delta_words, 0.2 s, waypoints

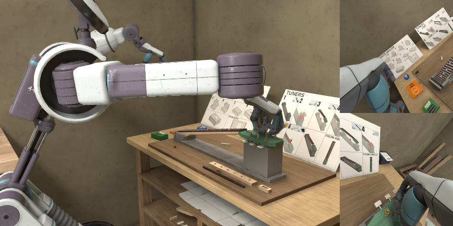R 356 398 1278, 0 100 0, 85 0 -53, 0, tips 24 44 133, 27 71 136, 9 55 79. L -82 215 1882, 0 100 0, -94 0 -35, 42, tips 22 -16 147, 21 -101 148, 9 -55 93. Base. Camera 566, -1 23 97, 100 4 0

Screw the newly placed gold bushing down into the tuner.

R away 1 tipnear 1 open 1t500499500i500501500m500500501 L up 1 near 1 tipaway 0t499499500i500500500m500500499
